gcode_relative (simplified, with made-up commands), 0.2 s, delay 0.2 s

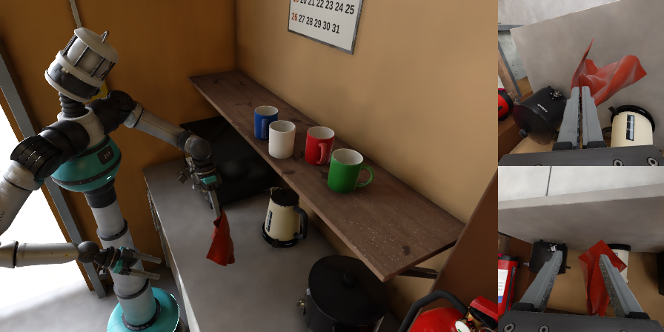R 291 -141 149, 77 37 -53, -43 90 0, 56. L 462 21 312, 32 -27 -91, -57 71 -41, 2. Camera 790 -709 1055, -23 79 -57, 96 29 0

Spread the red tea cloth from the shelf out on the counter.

T2 G91 G1 X0.0 Y0.0 Z0.0 A0.0 B0.0 C0.0 S0.0
